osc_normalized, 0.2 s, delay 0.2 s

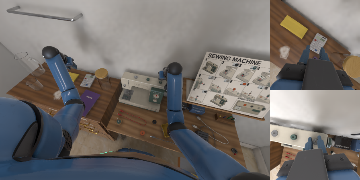R 655 -74 315, 49 14 -86, 27 -96 0, 20. L 588 598 357, 46 19 -87, 37 -93 0, 36. Base. Camera 102 15 886, 57 12 -81, 20 -98 0

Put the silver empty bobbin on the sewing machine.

[-0.005, 0.006, -0.030, 0.000, 0.000, 0.000, 0.62, 0.000, 0.000, 0.000, 0.000, 0.000, 0.000, 0.23, 0.000, 0.000, 0.000]
